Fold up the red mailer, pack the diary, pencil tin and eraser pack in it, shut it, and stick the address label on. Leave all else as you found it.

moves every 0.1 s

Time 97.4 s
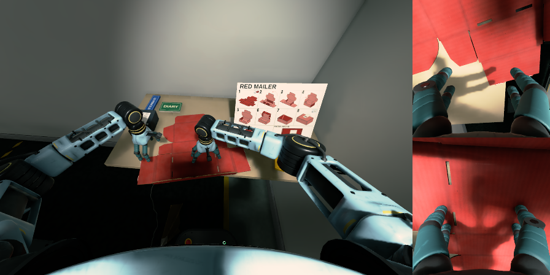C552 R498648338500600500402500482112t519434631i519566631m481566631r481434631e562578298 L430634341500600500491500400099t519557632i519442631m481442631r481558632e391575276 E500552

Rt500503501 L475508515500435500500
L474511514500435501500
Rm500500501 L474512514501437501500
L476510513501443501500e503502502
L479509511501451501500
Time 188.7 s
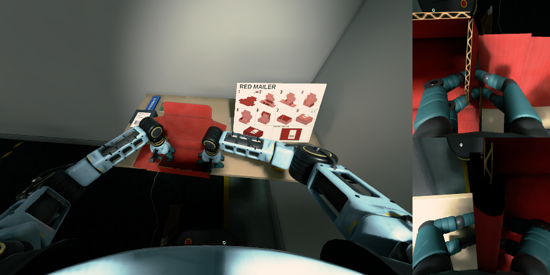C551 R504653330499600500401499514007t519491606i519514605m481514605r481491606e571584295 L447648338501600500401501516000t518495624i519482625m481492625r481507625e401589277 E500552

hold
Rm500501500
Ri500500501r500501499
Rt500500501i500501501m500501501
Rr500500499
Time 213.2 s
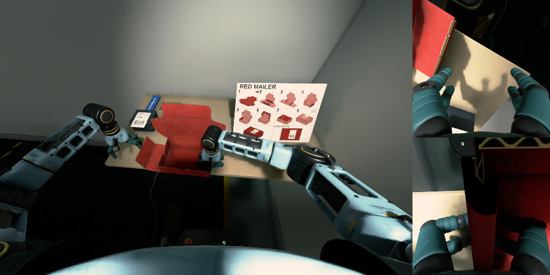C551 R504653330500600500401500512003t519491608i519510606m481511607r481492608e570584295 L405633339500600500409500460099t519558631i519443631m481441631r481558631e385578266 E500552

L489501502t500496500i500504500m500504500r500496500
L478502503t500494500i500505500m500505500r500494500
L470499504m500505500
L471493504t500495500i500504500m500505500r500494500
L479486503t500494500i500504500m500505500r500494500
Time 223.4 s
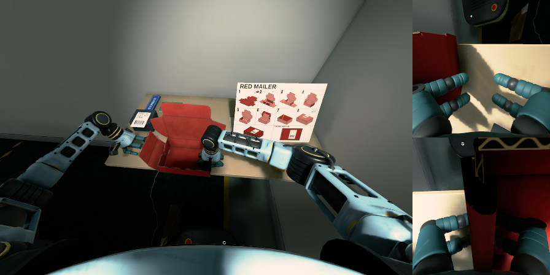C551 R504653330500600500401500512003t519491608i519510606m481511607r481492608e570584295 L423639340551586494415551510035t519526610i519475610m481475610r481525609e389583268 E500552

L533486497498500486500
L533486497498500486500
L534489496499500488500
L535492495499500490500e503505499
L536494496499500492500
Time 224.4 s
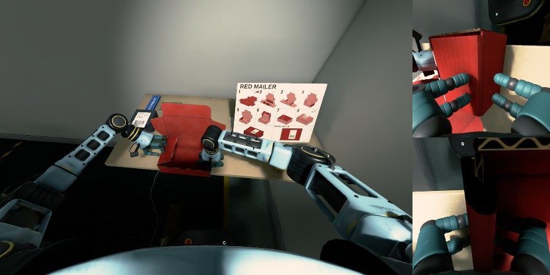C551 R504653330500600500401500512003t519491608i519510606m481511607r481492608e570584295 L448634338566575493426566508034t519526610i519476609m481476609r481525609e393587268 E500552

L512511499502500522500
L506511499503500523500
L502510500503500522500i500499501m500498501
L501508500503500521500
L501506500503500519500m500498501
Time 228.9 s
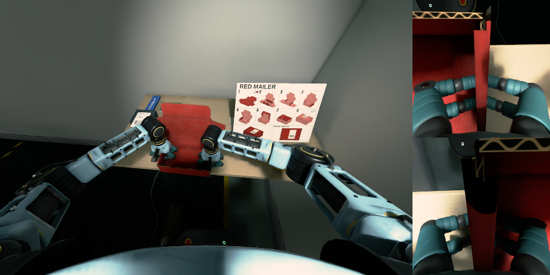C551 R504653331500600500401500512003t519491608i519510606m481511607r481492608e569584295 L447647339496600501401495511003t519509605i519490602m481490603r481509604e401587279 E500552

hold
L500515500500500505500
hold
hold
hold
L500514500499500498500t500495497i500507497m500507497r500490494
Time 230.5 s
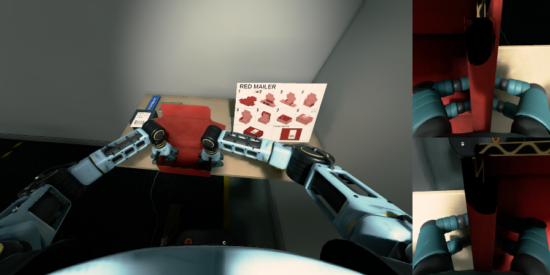C551 R504653331500600500401500512003t519491608i519510606m481511607r481492608e569584295 L447653338500600501401500511005t519510605i519489602m481489602r481511604e402588278 E500552

L500507499499500500500i500502499r500497500
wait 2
R502504500t500505496i500492495m500492495r500509493 L500504499t500499501i500501504m500501504r500497501
R503500501t500499500i500499500m500499500r500499500 L502501500t500495498i500507499m500507499r500491496
R509500509499496499500t500501500i500499500m500499500r500501500 L508501501499496500500t500491494i500512493m500512493r500486490
R515500518500492499500t500501499i500499499m500499499r500501499 L515501502500492500500m500512491
R520501525500489500500t500502499r500502499 L521501502500489500500t500492494m500511492r500487491
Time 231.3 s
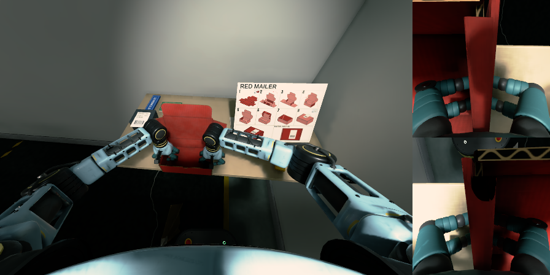C552 R507653333501600500400501507006t519490609i519512608m481512608r481490610e570583294 L450652338500600500400500506003t519510606i519490604m481491604r481510605e403588277 E500552

R522501528500488500500 L524501502500488500500t500493495i500510493r500488492
R521501526500488500500 L523501501500488500500m500510493
R518501523500489499500i500498498m500498498r500503498 L521502501500490500500r500489492
R514501518500492499500t500503498i500497498m500497498 L517502501500492500500i500509493m500509493
R510501514500494499500r500504498 L514502501500494500500t500494496i500509494r500489493
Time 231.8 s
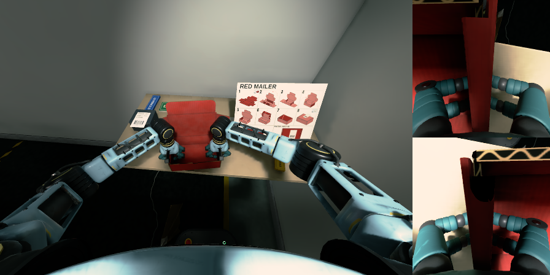C552 R514653343500600500400500492006t519490609i519512607m481512607r481490610e571581295 L457652339500600500400500492003t519510606i519490604m481491604r481510605e408590280 E500552

Rt500504497r500504497
R503501504i500496498m500496498r500504497
Lm500509494r500490493
Rt500504497i500496497m500496497r500505497
hold
Rt500505496i500496497m500495497r500505496 Lt500495497i500508494m500508494
Rt500491497i500509499m500509499r500490497 Lt500497498i500504497m500504497r500495497
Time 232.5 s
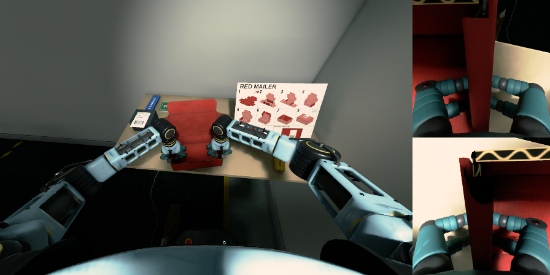C552 R515653344500600500400500490005t519490609i519511607m481512607r481490609e571581296 L458652339500600500401500489004t519510606i519490604m481491604r481510606e409591280 E500552

Rt500489498i500513500m500512500r500487497 Lt500500499i500501500m500499500r500499500
Rt500487498i500514500m500513500r500486497 Lt500502500i500498500m500498500r500502500
Rt500493502i500506502m500506502r500492501 Lt500504500i500496500m500496500r500504500
Rr500497502 Lt500510501i500490502m500490502r500509501
Rm500499501 Lt500512502i500489503m500489503r500511502
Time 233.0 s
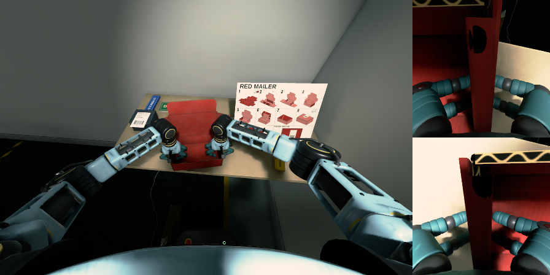C552 R514653344500600500400500490031t519476608i519523608m481523608r481477608e571580296 L459652339501600500401501490018t519518607i519484605m481484606r481517606e409591280 E500552

Rt500501501 Lt500508502i500492503m500492503r500509503
Ri500500502m500500502 Lr500504502
Lt500500501i500498502m500498502
hold
R501489499 L501487498m500499501
R501467498 L501463496i500499501m500498501
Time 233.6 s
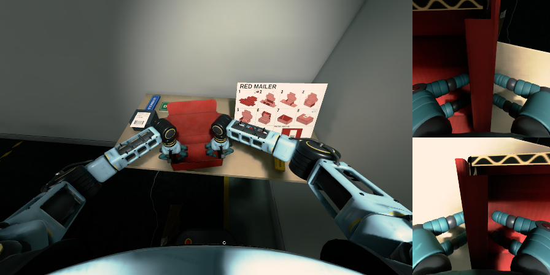C552 R514652344501600500400500490029t519477609i519523609m481523609r481477609e571580296 L459652339501600500401501490029t519523609i519478609m481478609r481523609e409591280 E500552

R501444496 L500439493e487482507
R500430493m500500499 L497424489m500499500
R500428485500500500500i500500499m500500499 L484428484500500501500
R498433472500501501500e519478503 L464443480500500501500
R496443458501502502500e522483499 L443461478501500501500
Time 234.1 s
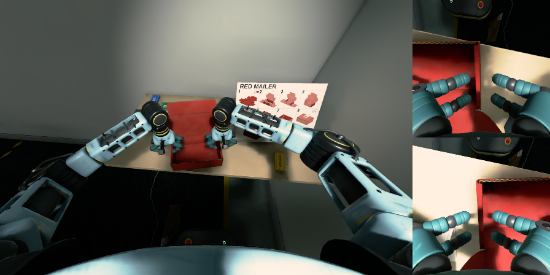C552 R514628340500600501400500490029t519477609i519523609m481523609r481477609e577572297 L455627334500600501401500490030t519523609i519477609m481477609r481523609e401583280 E500552

R495453444501504502500 L429476476
R494460435501504502500 L424484483502501501500
R494465430501505502500 L424488499
R494469433501505503500 L426490519502501501500
R495473441501504503500e508496498 L430490536502501501500
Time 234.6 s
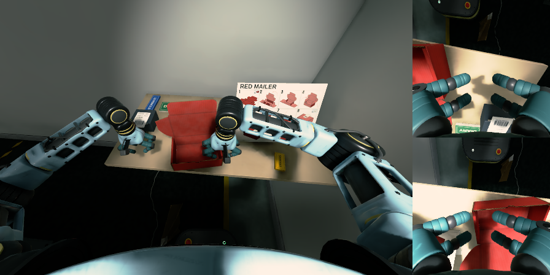C552 R512611317497600505400497496029t519477609i519523609m481523609r481477609e586570296 L427620331500600504400501491030t519523609i519477609m481477609r481523609e384574266 E500552

R497478452501503502500e506488501 L433491546503501501500
R498482462500502501500e504486503 L435490550
R498488472e501487504 L439491548503500501500
R499493483499501500500e501495502 L447492543503500502500
Re500499501 L457493535503500502500
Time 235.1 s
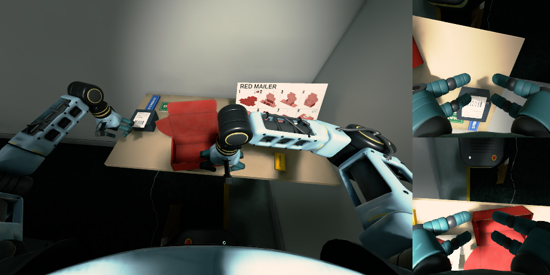C552 R510605303495600506400495499029t519477609i519523609m481523609r481477609e588566296 L401617349501600506400501492030t519523609i519477609m481477609r481523609e386571271 E500552

L466494528
L477496519
L487497511
L495498504
hold
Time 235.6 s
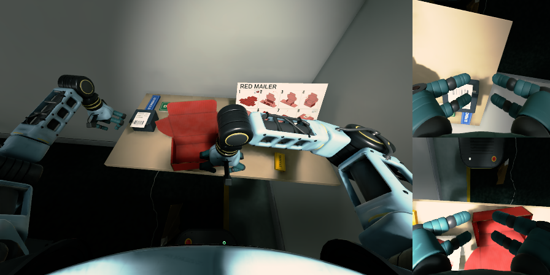C552 R510604302495600506400495499029t519477609i519523609m481523609r481477609e587566296 L392615357500600508400500492030t519523609i519477609m481477609r481523609e389569277 E500552

L501499499501500501500
hold
hold
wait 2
R502499498
R502499497 L501498498
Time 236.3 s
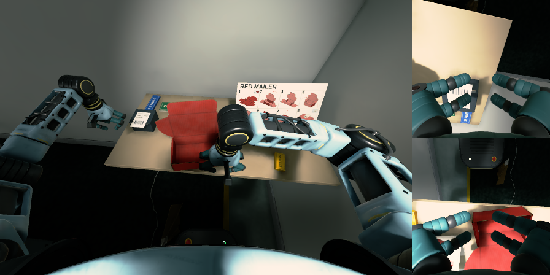C552 R510604302495600505400495499029t519477609i519523609m481523609r481477609e587566296 L392615357499600508400500492030t519523609i519477609m481477609r481523609e389569276 E500552

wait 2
L501498498
hold
R501499499
hold
B504499499
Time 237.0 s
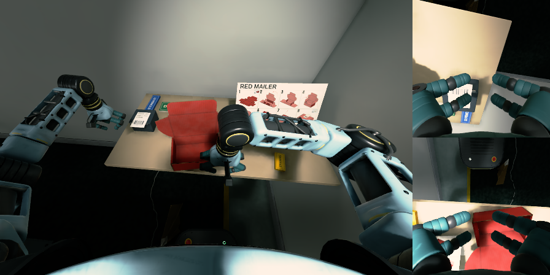C552 R511604301495600505400495499029t519477609i519523609m481523609r481477609e587566296 L392615357499600508400500492030t519523609i519477609m481477609r481523609e389569276 E500552

B511495497
B521491494
R503501502 B530487492
B538484490
B544481488
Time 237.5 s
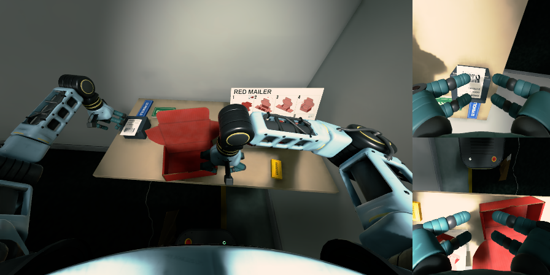C552 R511604302495600505400495499029t519477609i519523609m481523609r481477609e587566294 L392615358499600508400500492030t519523609i519477609m481477609r481523609e388569274 E500552

B549479486
B553478485
B555477485
B554477485
B552477485
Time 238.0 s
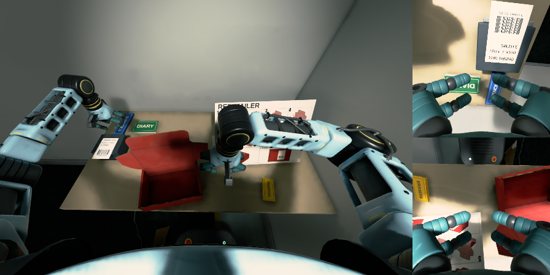C552 R511604301495600505400495499029t519477609i519523609m481523609r481477609e586566293 L392615357499600508400500492030t519523609i519477609m481477609r481523609e387569272 E500552

B548479486
B543481488
B536485490
B529488492
B520492494
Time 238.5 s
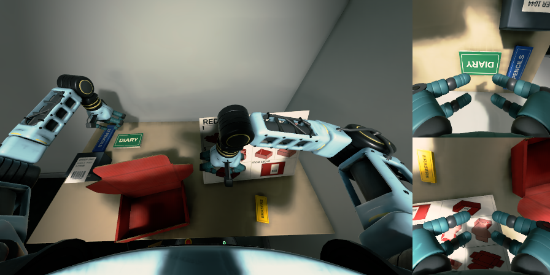C552 R510604301495600505400495499029t519477609i519523609m481523609r481477609e586566294 L392615356499600508400499492030t519523609i519477609m481477609r481523609e387569273 E500552

B510496497
hold
hold
hold
hold
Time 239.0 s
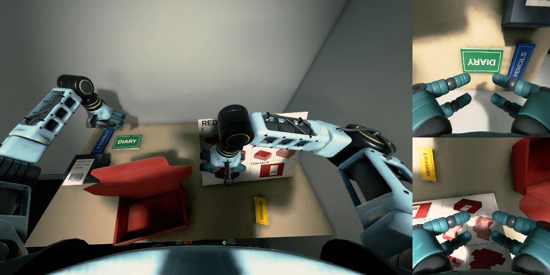C552 R511604301495600506400495499029t519477609i519523609m481523609r481477609e588566296 L392615357499600509400500492030t519523609i519477609m481477609r481523609e389569277 E500552

hold
hold
hold
hold
hold
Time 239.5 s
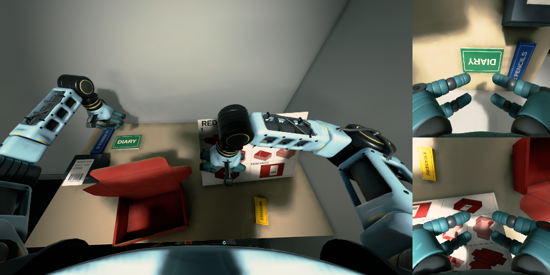C552 R511604301495600505400495499029t519477609i519523609m481523609r481477609e587566296 L392615357499600508400500492030t519523609i519477609m481477609r481523609e389569276 E500552

hold
hold
Lt500501501i500499501m500499501r500501501
Lt500513510i500487510m500488510r500513510
Lt500533516i500461516m500462517r500538517
